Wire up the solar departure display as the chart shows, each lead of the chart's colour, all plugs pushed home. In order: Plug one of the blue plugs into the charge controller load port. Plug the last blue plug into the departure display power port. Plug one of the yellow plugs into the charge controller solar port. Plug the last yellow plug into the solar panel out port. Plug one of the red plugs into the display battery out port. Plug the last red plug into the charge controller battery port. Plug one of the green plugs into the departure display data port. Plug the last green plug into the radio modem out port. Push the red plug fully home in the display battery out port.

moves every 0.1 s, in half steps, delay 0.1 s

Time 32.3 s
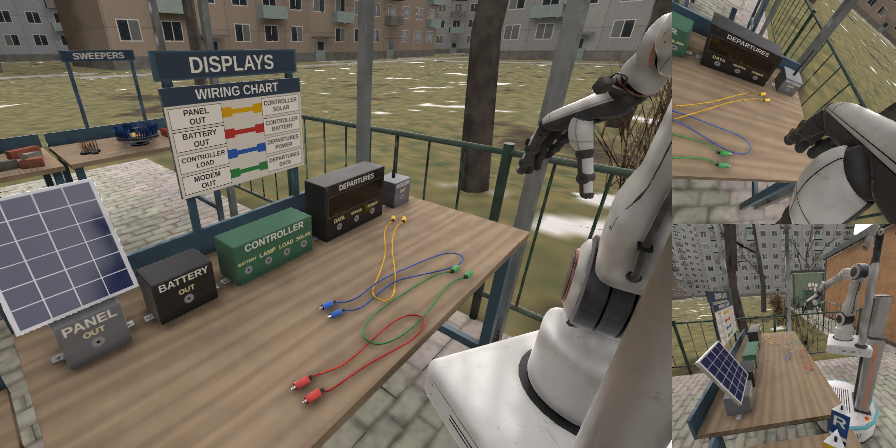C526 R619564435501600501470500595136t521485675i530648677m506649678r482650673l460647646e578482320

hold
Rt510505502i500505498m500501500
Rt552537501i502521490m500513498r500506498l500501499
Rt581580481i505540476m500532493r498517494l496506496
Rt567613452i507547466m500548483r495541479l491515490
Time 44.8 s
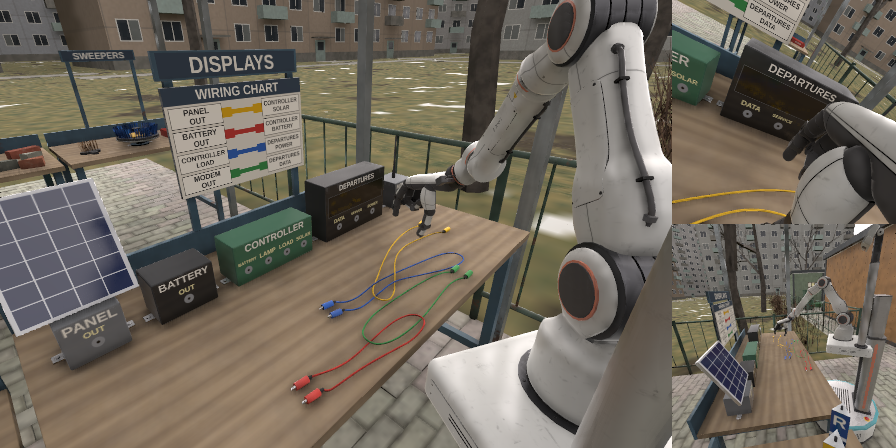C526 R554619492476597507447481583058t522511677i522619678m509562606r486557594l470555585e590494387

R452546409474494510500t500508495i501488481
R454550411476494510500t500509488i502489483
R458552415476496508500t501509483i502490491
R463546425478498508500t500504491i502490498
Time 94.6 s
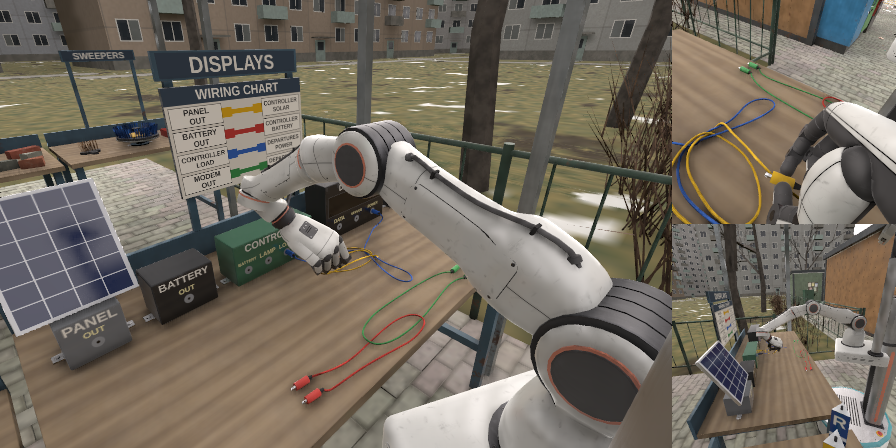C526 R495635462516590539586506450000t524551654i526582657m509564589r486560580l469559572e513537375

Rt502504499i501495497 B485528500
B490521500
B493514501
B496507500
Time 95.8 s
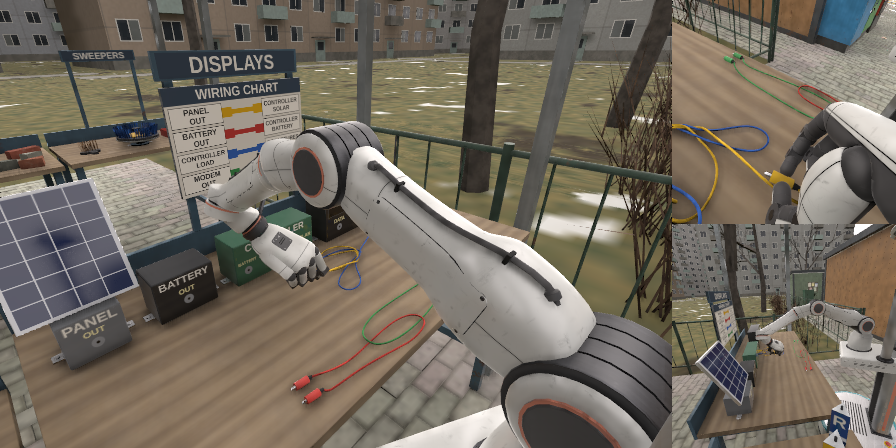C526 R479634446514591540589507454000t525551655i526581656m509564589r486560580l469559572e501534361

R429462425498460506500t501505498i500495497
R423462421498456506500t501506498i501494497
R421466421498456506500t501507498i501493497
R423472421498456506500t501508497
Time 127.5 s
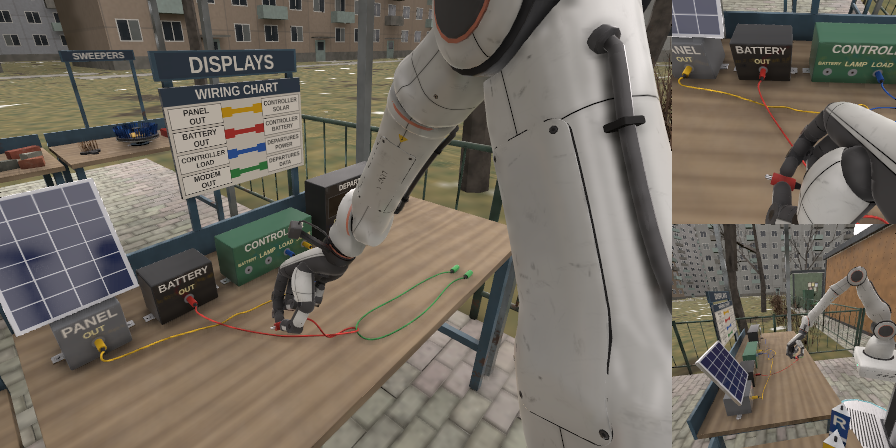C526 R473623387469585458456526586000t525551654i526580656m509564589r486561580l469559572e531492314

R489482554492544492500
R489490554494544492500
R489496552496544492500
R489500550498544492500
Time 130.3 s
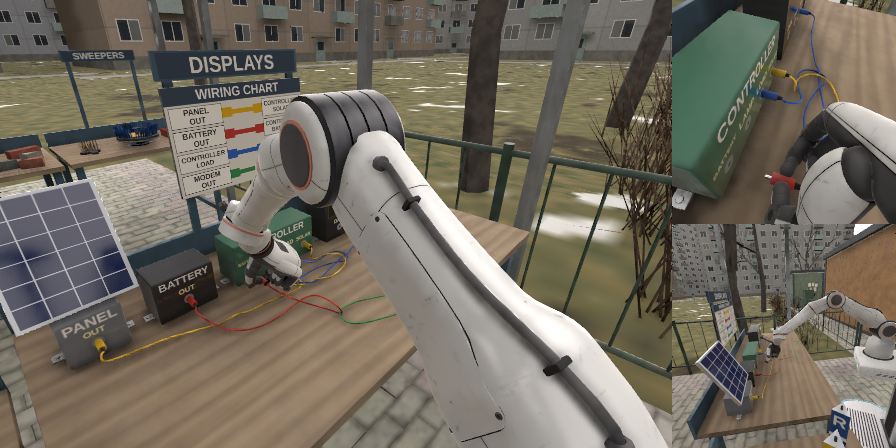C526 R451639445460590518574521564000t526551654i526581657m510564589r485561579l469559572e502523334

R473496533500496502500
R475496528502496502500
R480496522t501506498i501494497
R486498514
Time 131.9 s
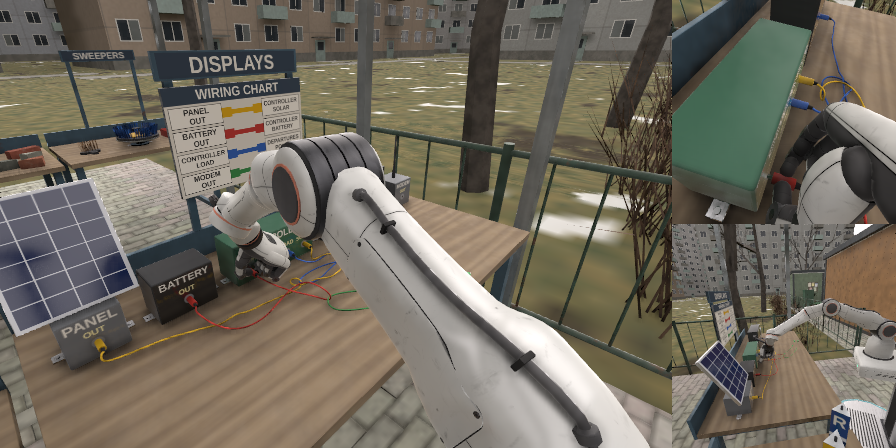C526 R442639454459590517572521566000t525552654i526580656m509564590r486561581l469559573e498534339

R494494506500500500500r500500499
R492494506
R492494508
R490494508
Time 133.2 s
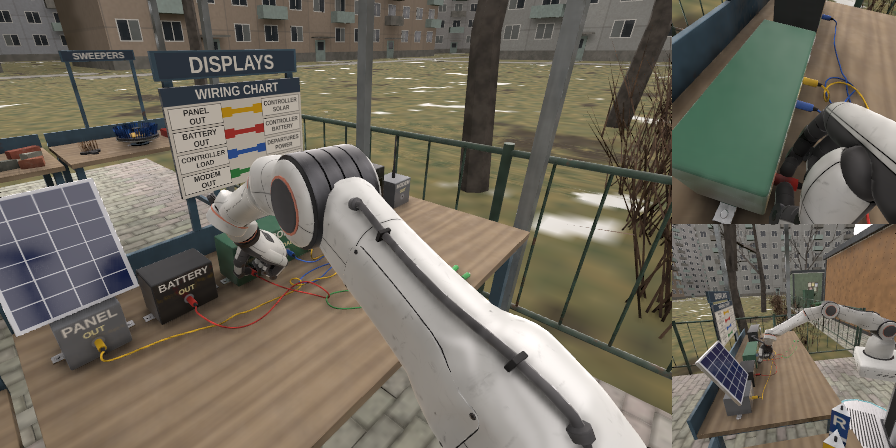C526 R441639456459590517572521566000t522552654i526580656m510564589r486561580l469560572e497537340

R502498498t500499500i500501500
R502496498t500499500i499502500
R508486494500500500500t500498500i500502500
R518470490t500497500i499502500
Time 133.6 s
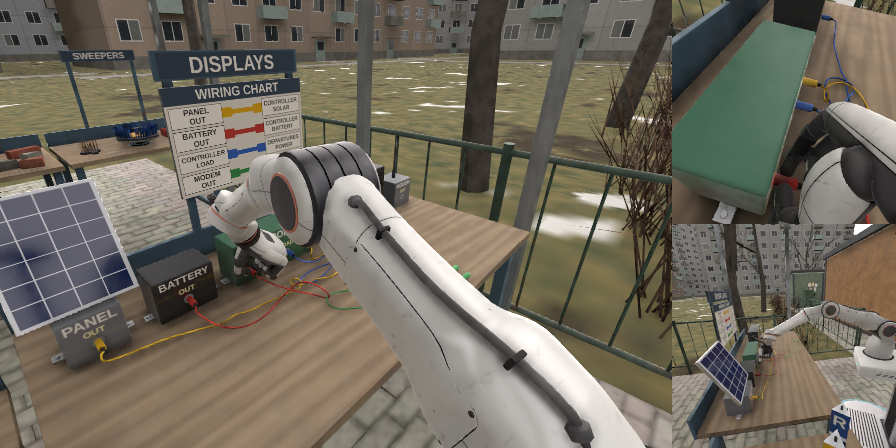C526 R441639456459590517572521566001t522550655i526582657m510564589r486561580l469560572e498536340

R532454483500502500500t501495500i499506500m500498506r500497504l501497503
R546444477500506498500m500497510r500496505l500498504
R567450465500520496500t502497500m499497511r500498509l501498508
R585462454500534494500m499500509r500499507l501499505
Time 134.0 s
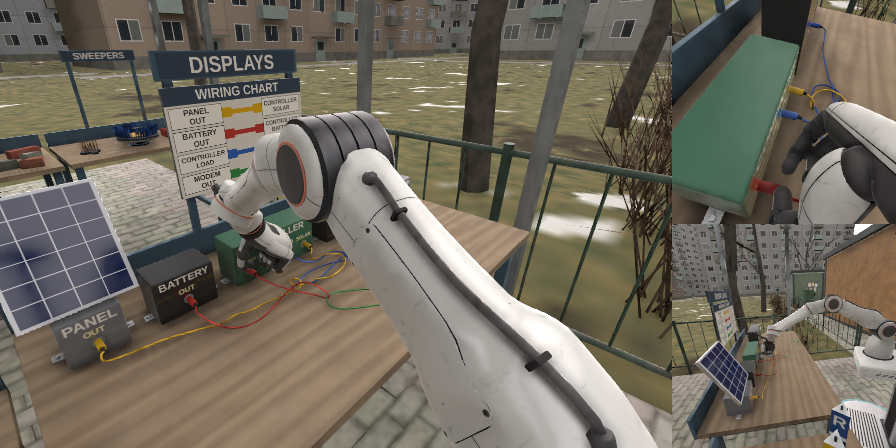C526 R447630453460590519574520564008t523546654i525588657m510562595r486558583l469557575e501526336

R601472446500544492500m500502505r500499504
R605476444500548492500m500501503r500500503l500500502
R605482446498550490500m500500502r500500503l500500502
R607486446498552490500m500500502r500500503l501500502
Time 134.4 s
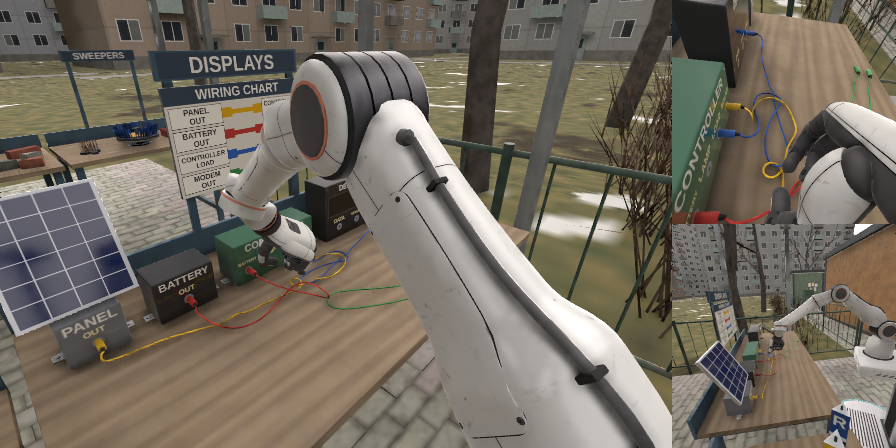C526 R467624443470591530590517540010t524544654i525589657m509562603r486557591l469556581e506513329

R607492446500550490500r500500502l501500502
R607498444500552488500
R607508446498552488500l500499502
R605516448498550490500
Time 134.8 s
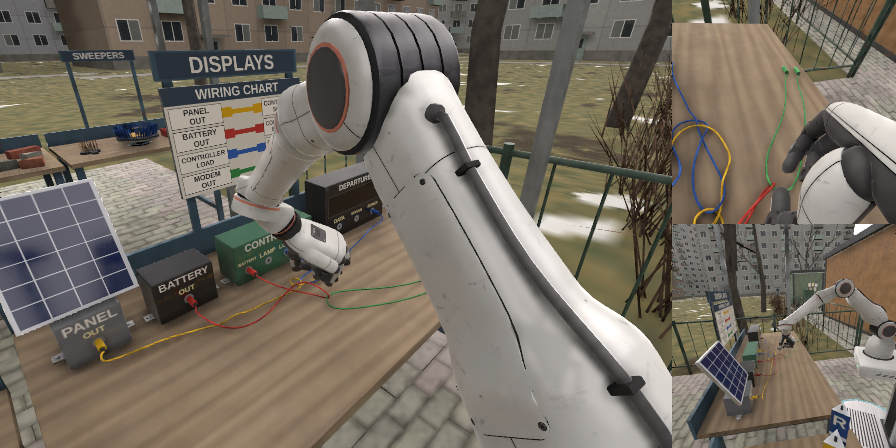C526 R488622433485592538599512509010t524544654i525589657m509562605r486557594l470556583e510507326

R605522448500550490500
R603526450500550490500
R603534450498550490500
R603538450500550490500
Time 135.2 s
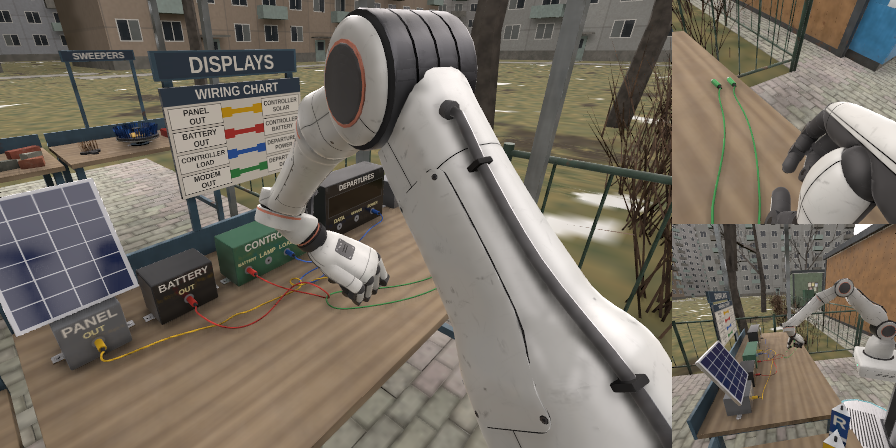C526 R514626421507592539595506468010t524544654i525589657m509562605r486557594l469555585e514507328

R595536454500546492500
R583530460500542492500
R563524469498532494500
R542516479498520496500
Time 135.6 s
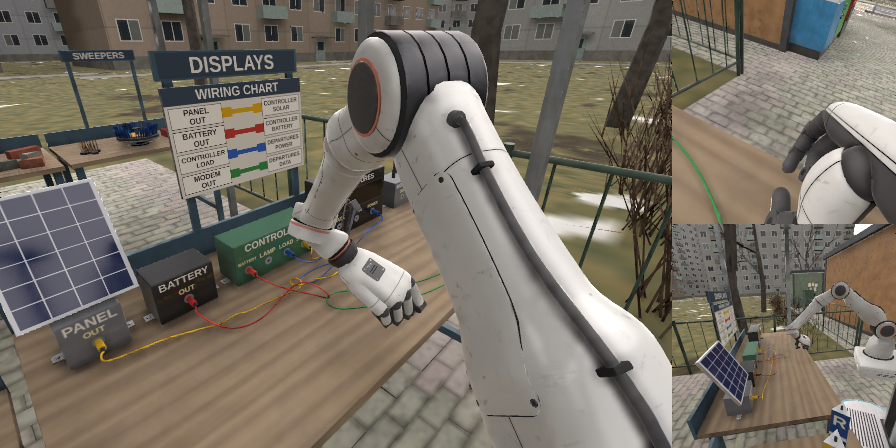C526 R533633412523591535581502441010t524544654i525589657m509562605r486557594l469555585e518511333

R520506490500510498500
hold
hold
hold
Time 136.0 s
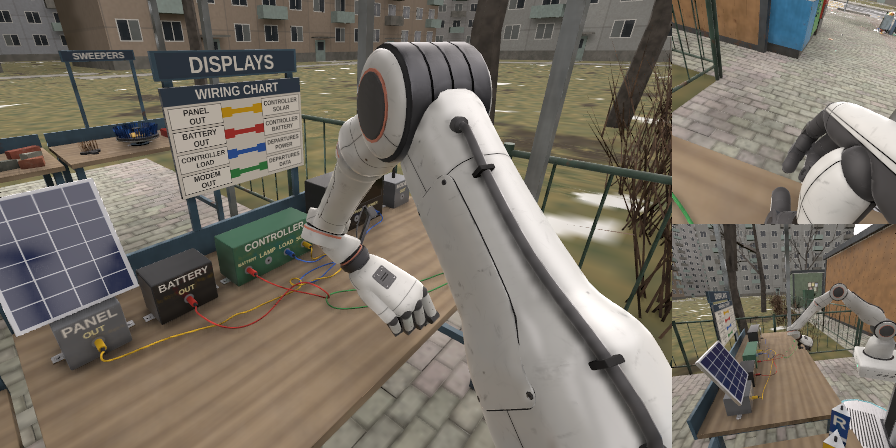C526 R541636408529590531572501431010t524544654i525589657m509562605r486557594l469555585e520512335

B502497500
B508490500
B515480500
B523470500
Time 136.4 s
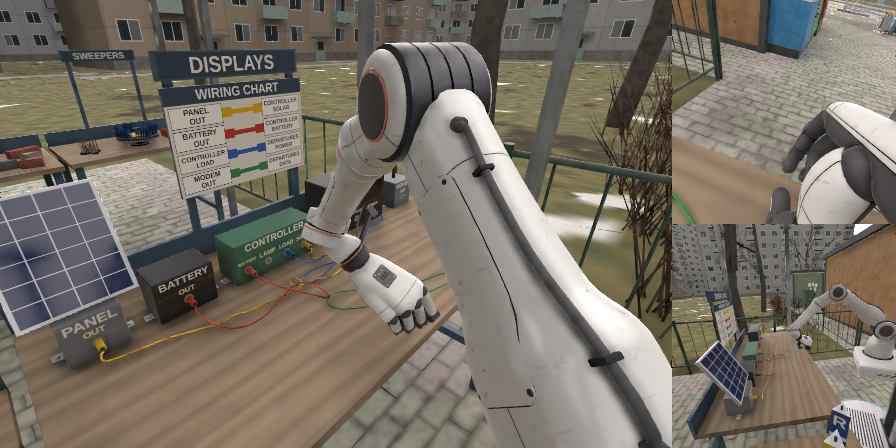C526 R542636410530590531572500431010t524544654i525589657m509562605r486557594l469555585e521512337

B530461500
B534455499
B536451499
B537451500
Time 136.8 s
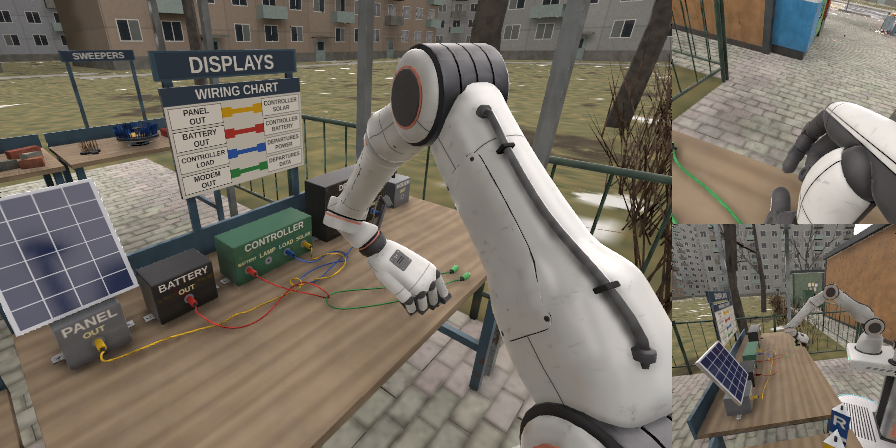C526 R554636427530590531572500431010t524544654i525589657m509562605r486557594l469555585e533512354

B537451500
B534455500
B530460499
B524469499
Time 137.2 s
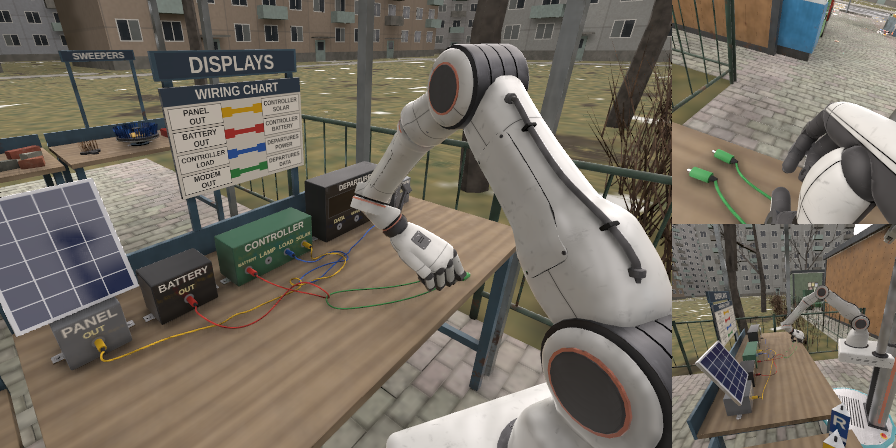C526 R567636446529590531572500431010t524544654i525589657m509562605r486557594l469555585e548512375

B516479500
B508489500
hold
hold
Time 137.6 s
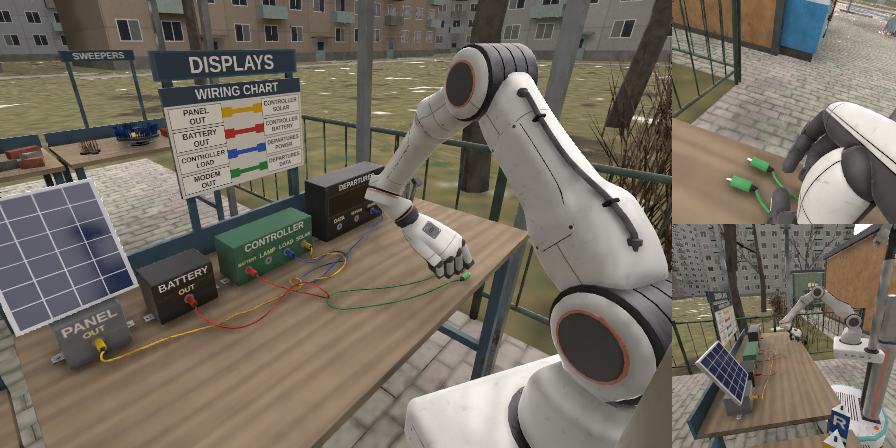C526 R577636458529591531572500430010t524544654i525589657m509562605r486557594l469555585e556512385

hold
hold
hold
hold
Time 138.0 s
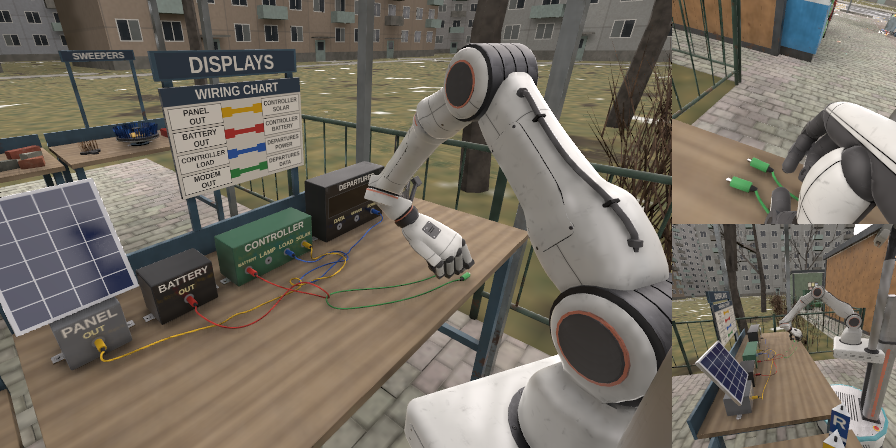C526 R577636458530590531572500430010t524544654i525589657m509562605r486557594l469555585e555512385

R502500500
R506510504
R514524508500498500500
R518538512
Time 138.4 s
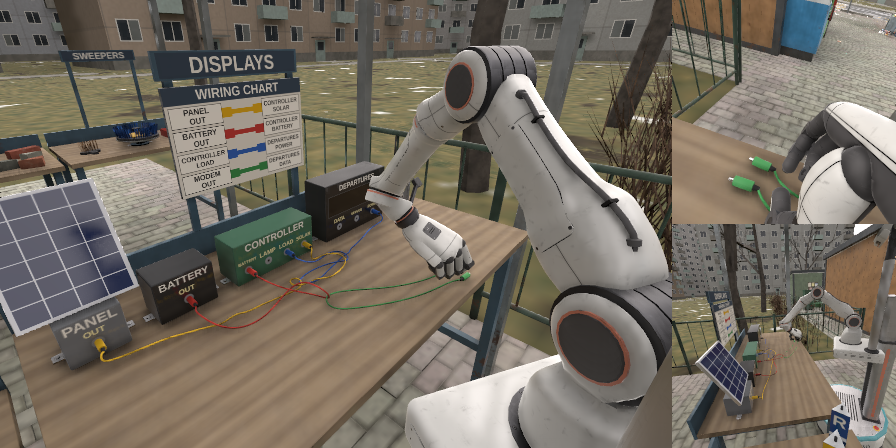C526 R577638459529590531572500431010t524544654i525589657m509562605r486557594l469555585e556513386

R520546514500498500500
R516536514500498502500
R514522512
R516510514
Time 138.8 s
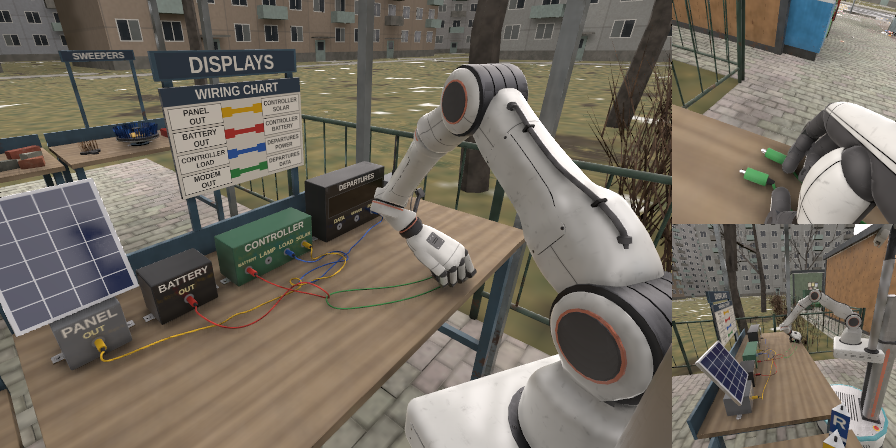C526 R581646462529591531573500431010t524544654i525589657m509562605r486557594l469555585e556519391

R518502518
R520500520
R520502518
R516506516
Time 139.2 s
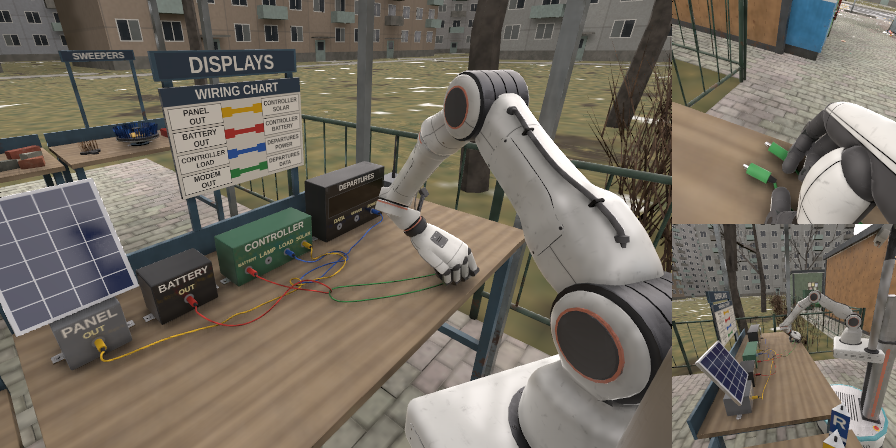C526 R585647466529591531573500431010t524544654i525589656m509562605r486557594l469555585e558521393

R514508512
hold
Rt501499502
Rt501499503
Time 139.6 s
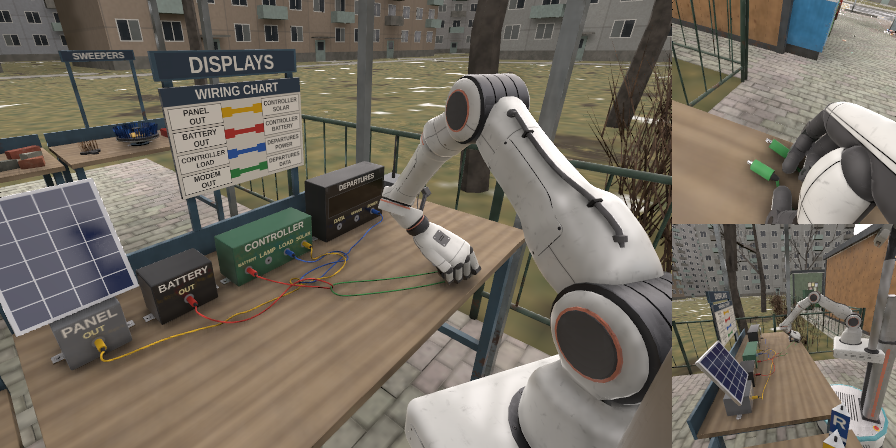C526 R586648468528591531573500432008t524546653i525589656m509562605r486557594l469555585e559523394

hold
Rt502498503i500499500
hold
R504502500t502493503i500503500
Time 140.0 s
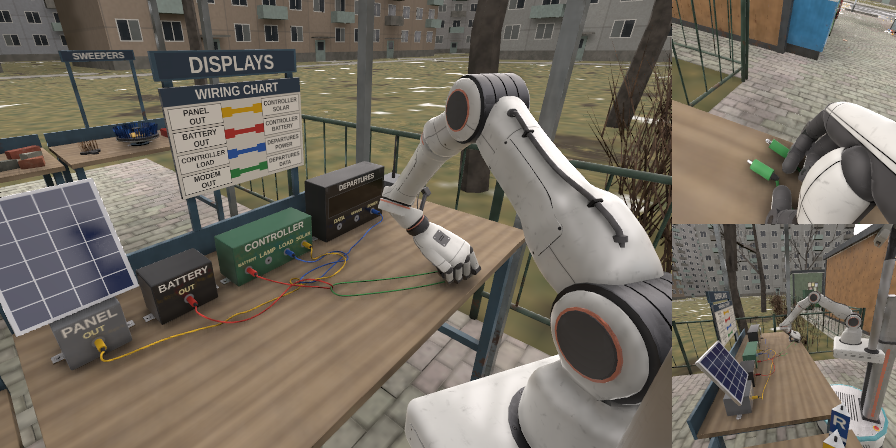C526 R586648468528591531573501432008t524546654i525589657m509562605r486557594l469555585e559523394

R502486498t501491503i499506500
R498468496500504498500t500490503i499506500
R490458494500516498500t499495501i499502500
R484460494500526500500t499501499
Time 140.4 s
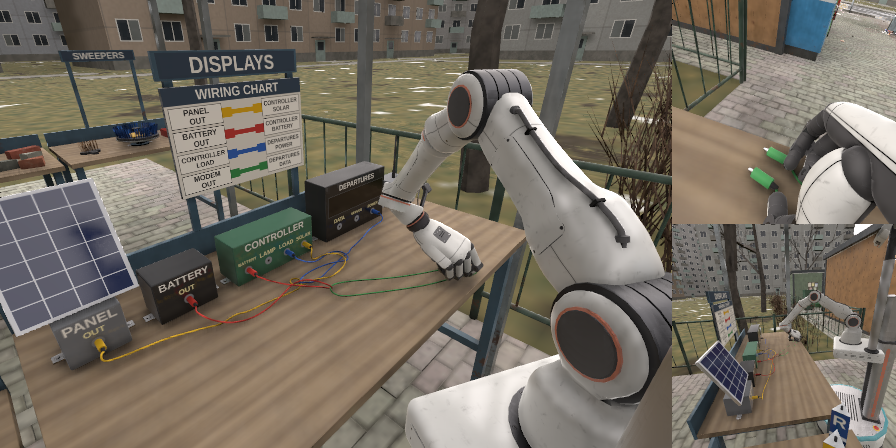C526 R586643468530591530571500430020t525537657i524594657m509562605r486557594l469555585e560521393

R484470494498528500500t499503498i500499500
R486478494498524498500
hold
hold
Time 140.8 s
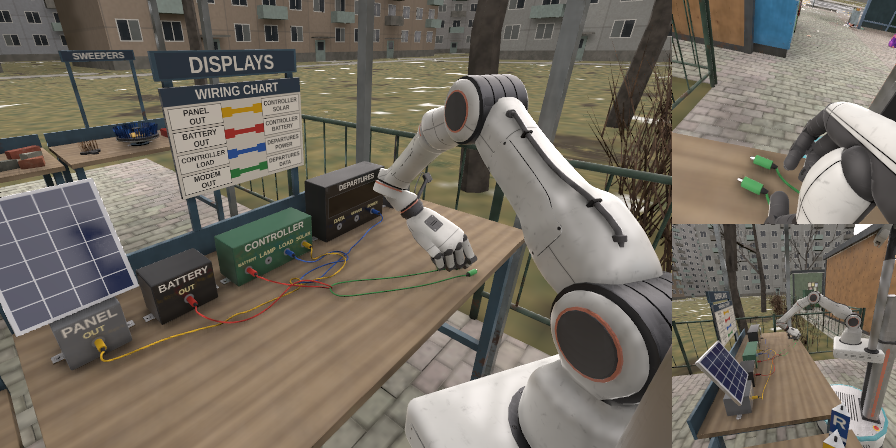C526 R583637467535591524557499418017t524539655i524594657m509562605r486557594l469555585e559523394

R502500498
hold
R504500500500502502500
R512514506502506502500
R520528512502508500500
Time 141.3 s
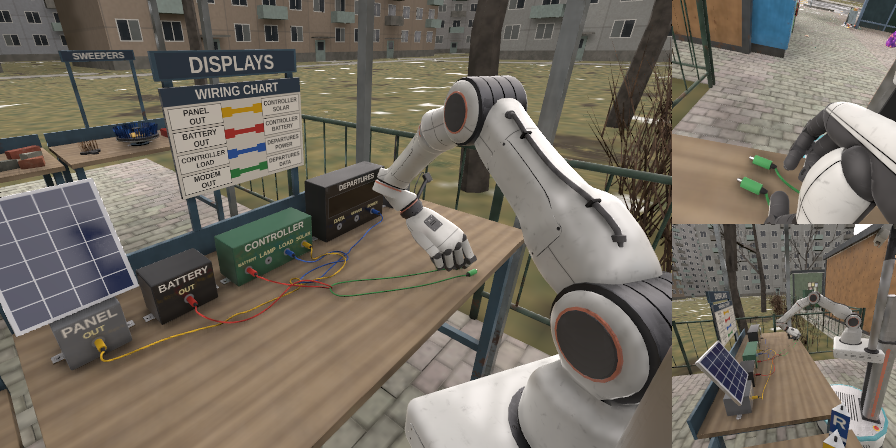C526 R583638467535591523557499418017t524540655i524594657m509562605r486557594l469555585e559523394

R520540514502508500500
R520542512
R522530512500502500500
R524512514
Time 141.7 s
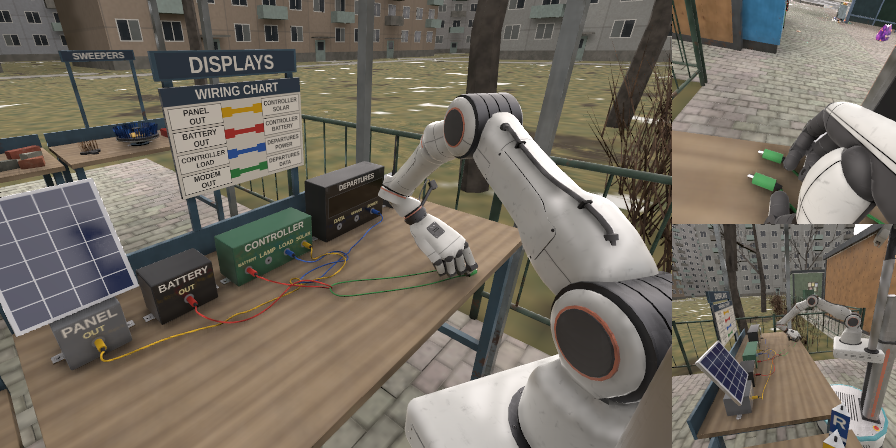C526 R587644469536591522552500415017t524540655i524594657m509562605r486557594l469555585e561531399

R522506512
R518508508
hold
Rt500499500i500499500
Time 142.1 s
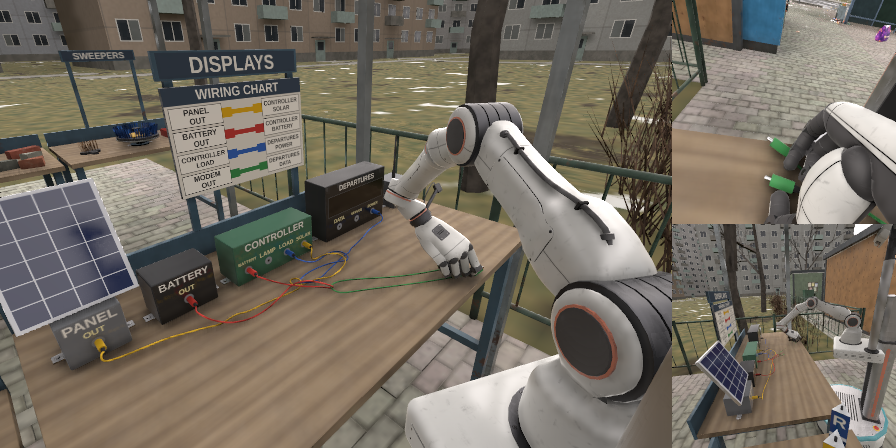C526 R591648472536591522552500414017t524540654i524594656m509562605r486557594l469555585e563534400

Rt500502499i500496498m500500498r500500498l501501498
Rt500505498i501493497m500499495r500500496l501501496
Rt500506499i501493498r500500496
Rt500498502i499504502m500500503r500500502l500499502
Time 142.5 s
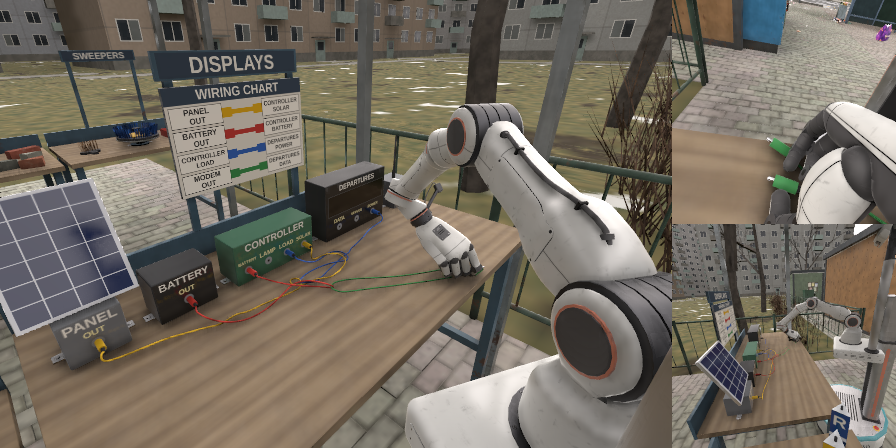C526 R592648472536591522552500415012t524542653i525590655m509561603r486557592l470556583e563534401

Rt500495502i499507503m500500503r500500503l500500503
Rt500493502i499507502m500501503r500500503l500500503
Rm500501501
Rt499496502
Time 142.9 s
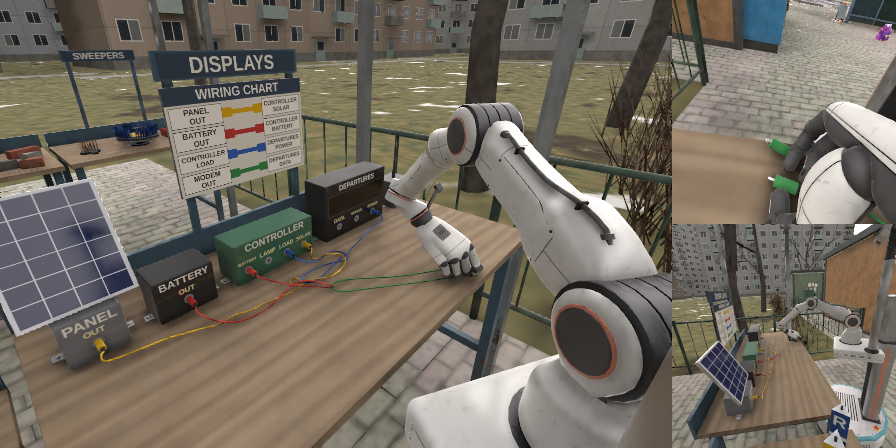C526 R592648472536591522552500415015t525541654i524593656m509561604r486557593l470556584e563534401

hold
Rt499497502
Ri499501501
Rt499504501i500496501
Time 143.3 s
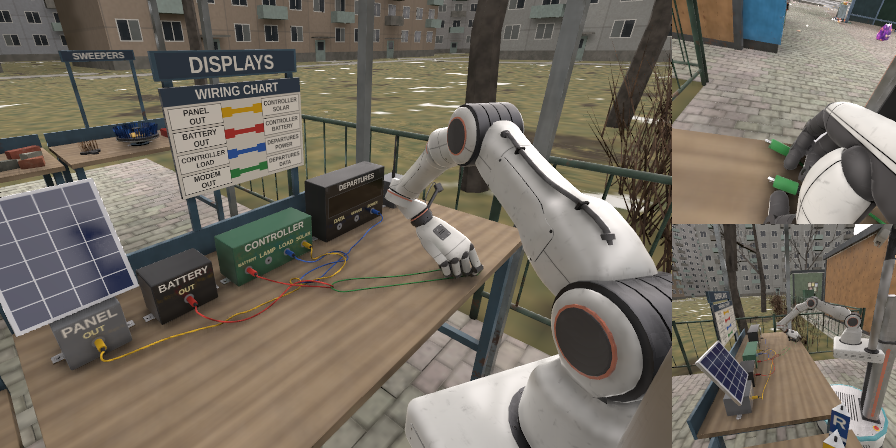C526 R592648472536591522552500415018t525540655i524595656m509562605r486557594l470556585e563534400

R496504496t500505500
R494504494i501495500
hold
Rt499499499i500497499
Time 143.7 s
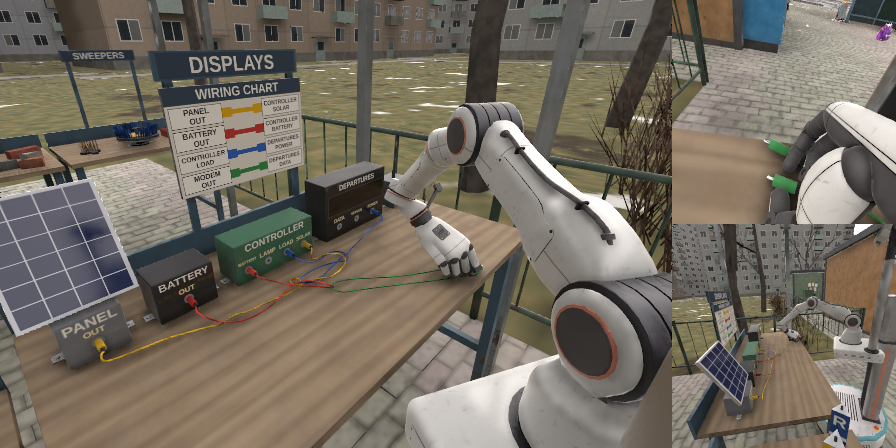C526 R592648472536591522552500415011t525544655i525590657m509562605r486557594l470556585e563534400

Rt500509496i502489495m500500497r500501497l501500497
Rt501518492i503481490m500499495r500500496l501500496
Rt502519492i504482491r500500496
Rt499495503i499504504m499500503r500500502l500500502
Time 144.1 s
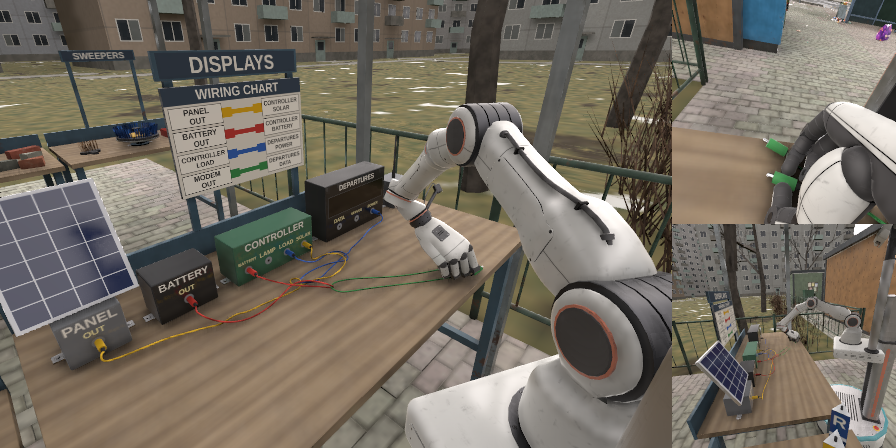C526 R591648472536591522552500415000t525551651i526581652m509562602r486557591l470556582e563534400

Rt499498502i499501503m500501502r500501501l500500501
R502496498t499500501i498499501m500500496r500501496l500501497
R500486498t500504499i500495499m500500495r500500496l501501496
R500474500t500504499m500500495r500500496l501501497
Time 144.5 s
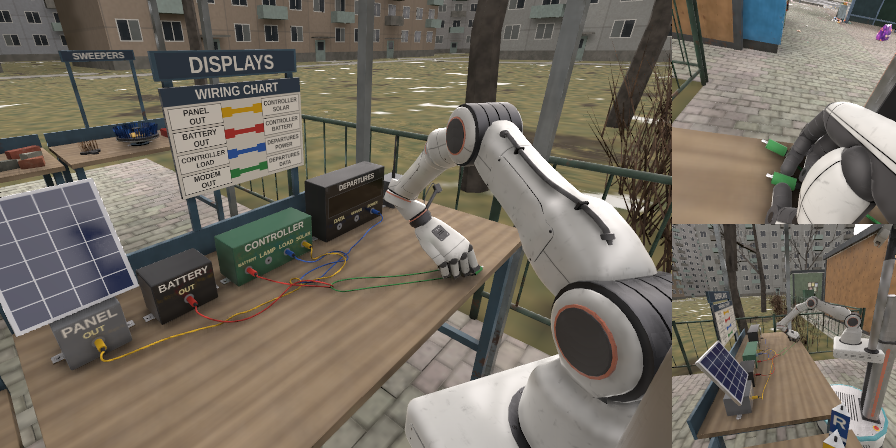C526 R591648472536591522552500415001t525549653i526582655m509562601r486558590l470556581e563534400

R500460500t500503500m500500496r499501496l501501497
R502456498m500500496l500501497
R500452498t500504499m500500496r500501496l500501497
R500458498m500500496r500501496l500501497
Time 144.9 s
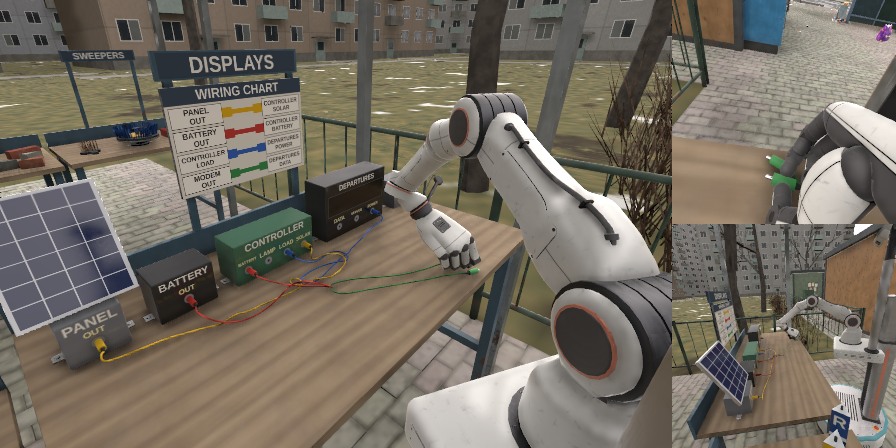C526 R591641472536591522552500415000t524550654i526580656m509562595r486558585l470558577e563529398

R500474498m500501497l500501497
R502490498i501496499m500502498r499502498
Rm500502498r499502498
Rt501504499
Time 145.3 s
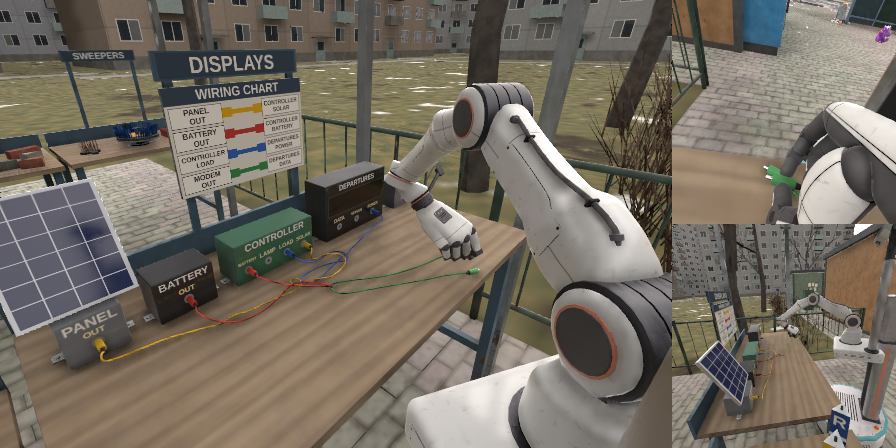C526 R591635472536591522552500415000t524550654i526581656m509563590r486559581l469559573e563526397

Rr500501499
R498498500500498502500
R488492504500490502500
R476484508502480502500
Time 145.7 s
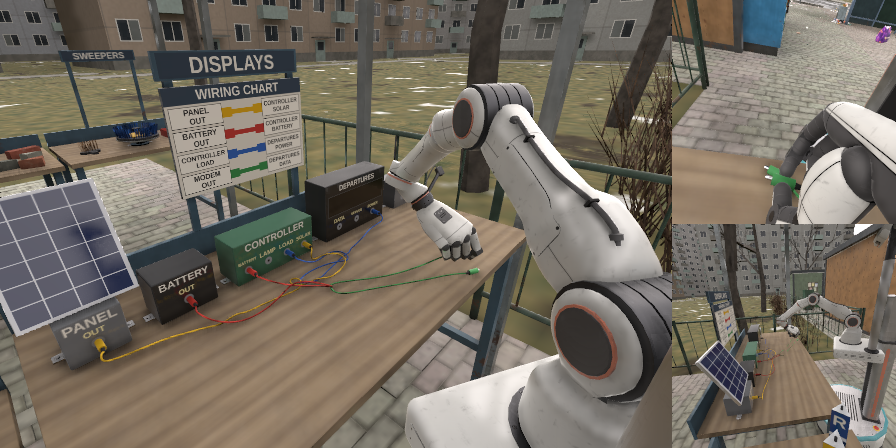C526 R591635472536591522553500415001t524550654i526580656m509564589r486561580l469559573e563526397

R458476513502468504500
R444470519500456508500i500496498
R436464523500448508500t501505498i501495498
R432464527500444508500t501506497i501494497
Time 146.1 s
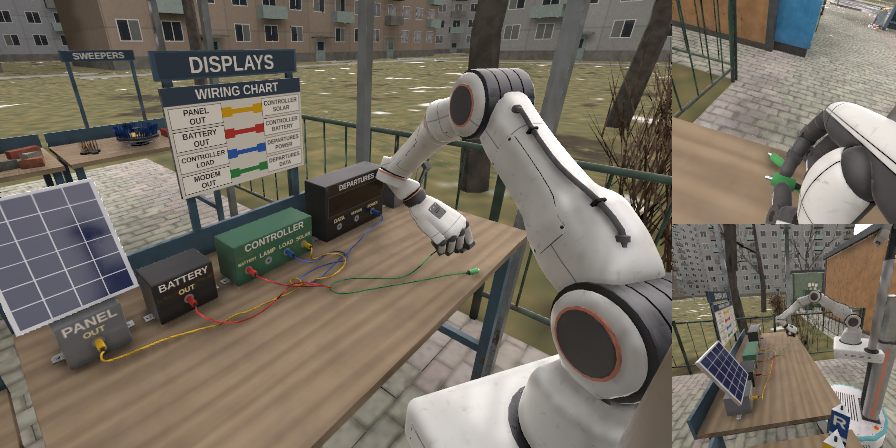C526 R582631476527592530571503429001t524550654i526580656m509564589r486561580l469559573e560519392

R432468527500444508500t501507497i501493497
R434474527500444508500t501508497i501492496
R431480529502444510500t501509496i501491495
R433490529502446510500
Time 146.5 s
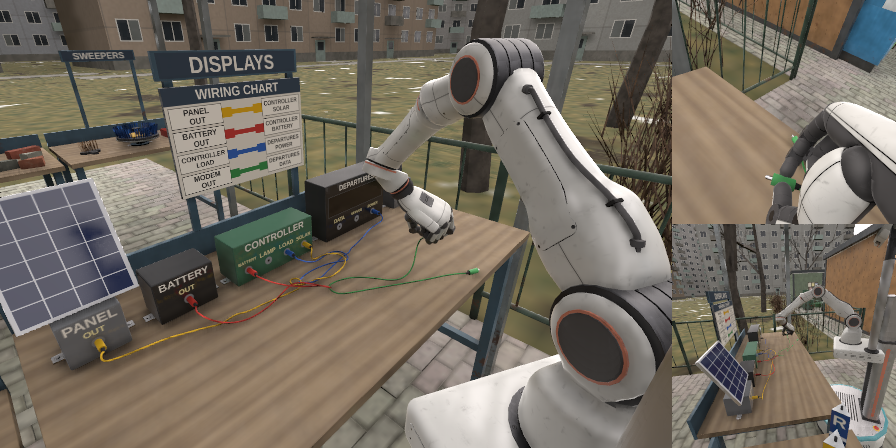C526 R566624483507593537593507465000t524551654i526580656m509564589r486561580l469559573e557510383

R433500529500444510500t501510496
R435506529500444510500i502491496l500500499
R433514531502442510500
R435522531502444510500
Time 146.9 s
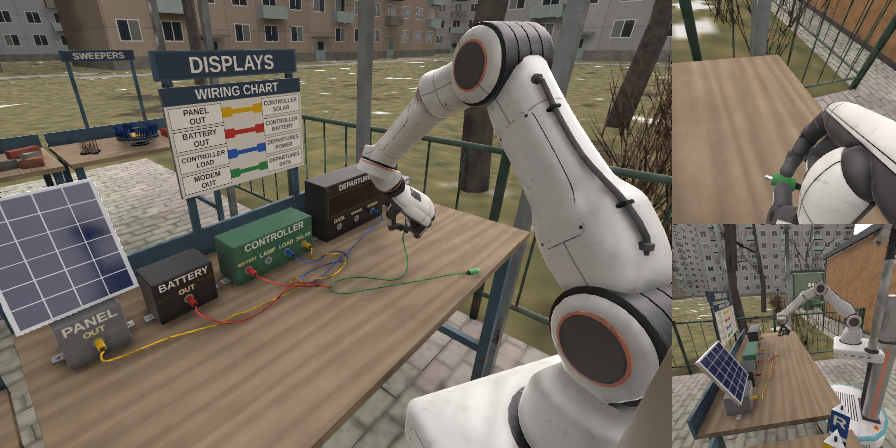C526 R550624489486593535599513506000t524551654i526580656m509564589r486561580l469559572e556506379

R433530533502444512500
R433532537502444512500
R433534539502448510500
R433538543502456508500
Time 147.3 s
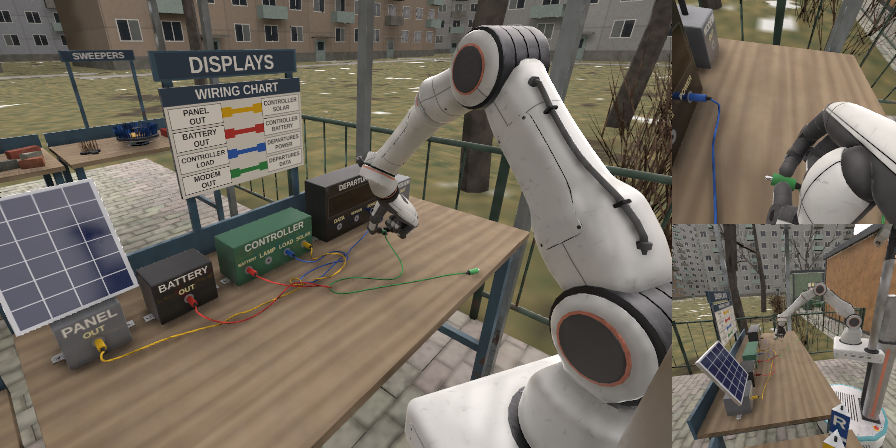C526 R533630496467591525587518546000t524551654i526580656m509564589r486561579l468559572e556508381

R439538547502472506500
R451534547
R463520539
R474506526
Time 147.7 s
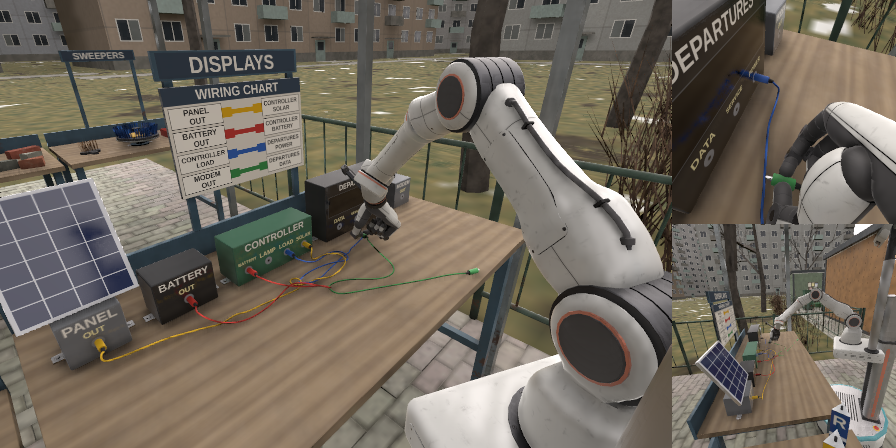C526 R519638506460590517573521565000t524551654i526580656m509564589r486561579l468559572e553518389

R488498514502500502500t502509496
Rt502508497i501492496
R504498500t502507497i501493496
Rt501504499i501496498
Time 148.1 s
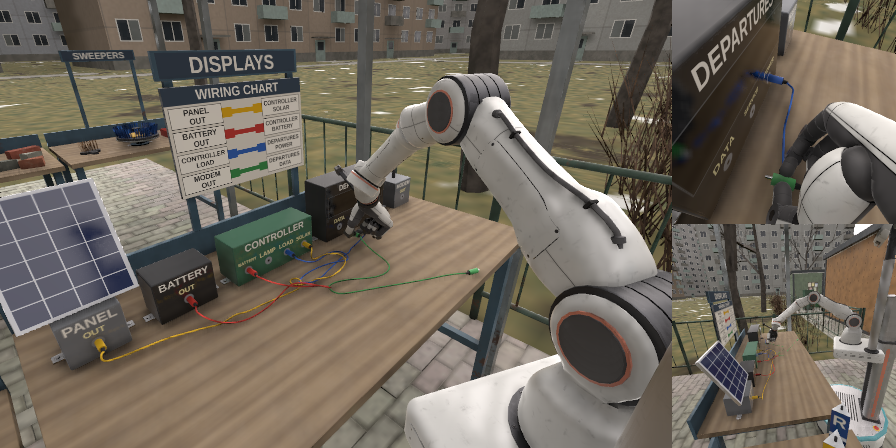C526 R516639510459590517573521565000t525551654i526580656m509564589r486561579l468559572e551522391

R500498502
R490498512498502500500i500496498
R480498524498502498500
R473498533498502496500i500495498
